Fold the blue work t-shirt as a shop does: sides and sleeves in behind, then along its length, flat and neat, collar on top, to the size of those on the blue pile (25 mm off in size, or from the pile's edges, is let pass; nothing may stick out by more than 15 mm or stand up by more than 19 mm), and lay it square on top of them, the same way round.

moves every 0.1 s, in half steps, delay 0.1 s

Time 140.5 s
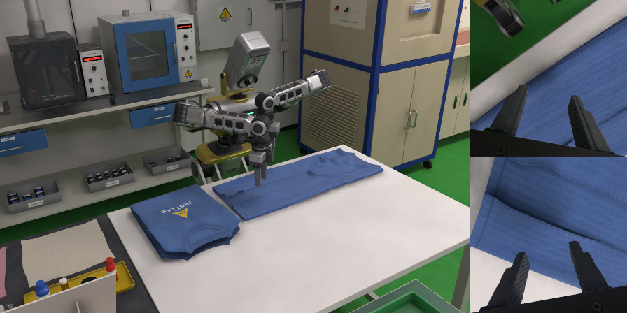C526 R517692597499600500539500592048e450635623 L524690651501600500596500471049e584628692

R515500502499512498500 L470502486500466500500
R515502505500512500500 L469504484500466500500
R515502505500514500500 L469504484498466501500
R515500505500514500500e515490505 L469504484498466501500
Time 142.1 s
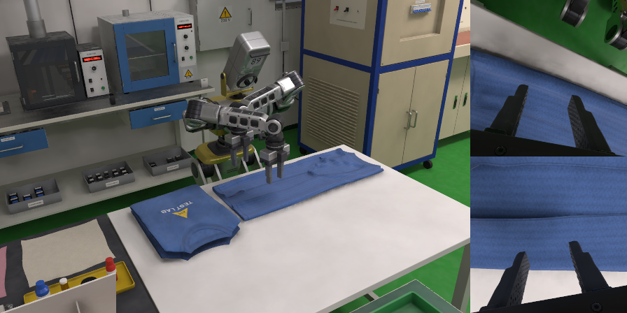C526 R530693601499600500573500569048e462633625 L498694638501600500574499567049e554627682

hold
R502500499
hold
hold
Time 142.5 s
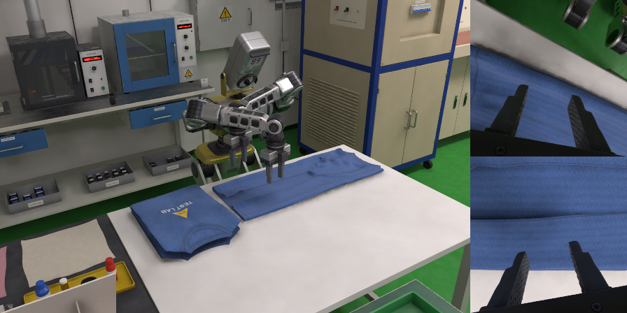C526 R530693601500600500573500568048e463633625 L498694637501600500573499569049e553627682

B503500494
B513500480
R497502499 L499500498 B525499462
B534498447
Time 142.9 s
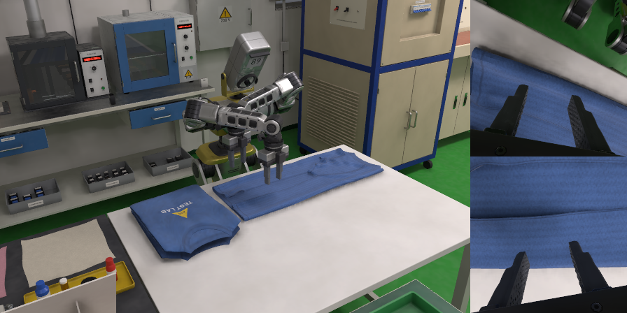C526 R527693597500600500576500566048e462633624 L496694634501600500575500566049e553627679

R498502497500502500500 B538498440
L498500501 B537498442
B532499451
B521499467
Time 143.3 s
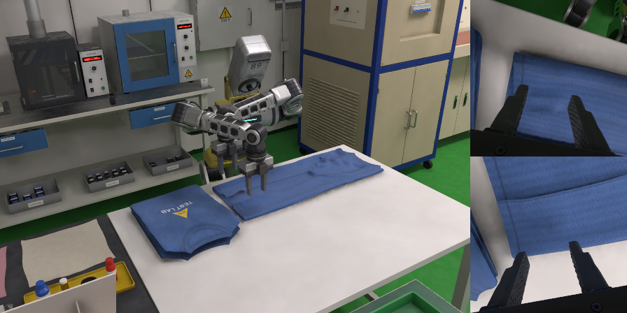C526 R509694577500600500587500550048e448633616 L485694619501600500586499551049e549627651

B509500485
R502496503 L502498503
hold
hold
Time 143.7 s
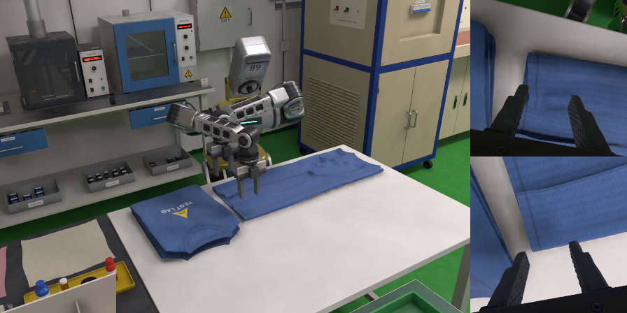C526 R506693575500600500588500547048e447633615 L483694618501600500588499548049e548627647

hold
hold
hold
R498514501500500500496 L497512499500500500496
R498528504 L496526500
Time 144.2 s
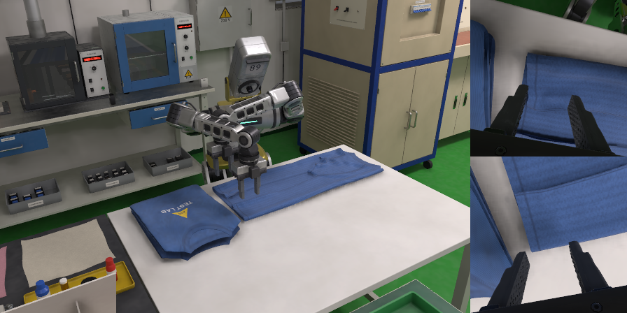C526 R506693575500600500588500547046e447633615 L483694618501600500588500548049e548627648

R498540504 L494540501
R498544504500498500500 L496546500
R498548501 L497548499
R500548500 L500546500
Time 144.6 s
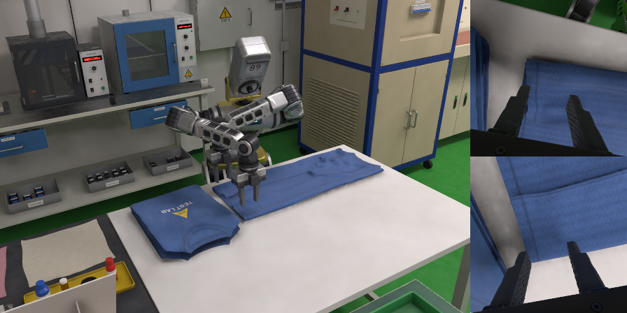C526 R506702576499600500588501548044e446636614 L482702618501600500588499548045e547630646

R500542500 L501542502
R500534500 L500534500
R500520500 L500518500
R500506500
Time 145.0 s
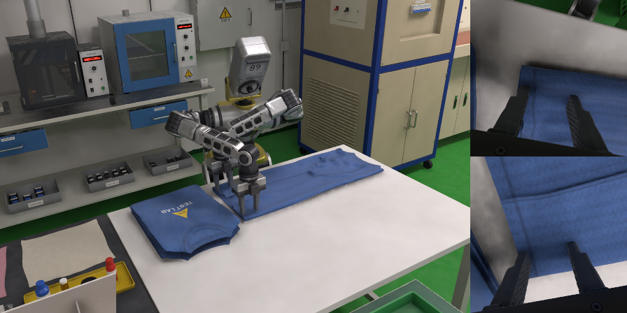C526 R505711575499600500588500548044e446640612 L482711618501600500588499548045e546633644

L500500500
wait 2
R500502500 L500502500
R500506500 L500504500
R500510500 L500504500
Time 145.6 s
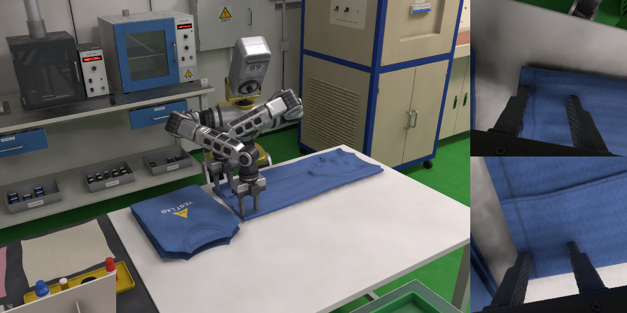C526 R506711576499600500588500548044e446640612 L482711618501600500588499548045e546634644

R500510500 L500504500
R500510500
R500510500 L500502500
L500504500
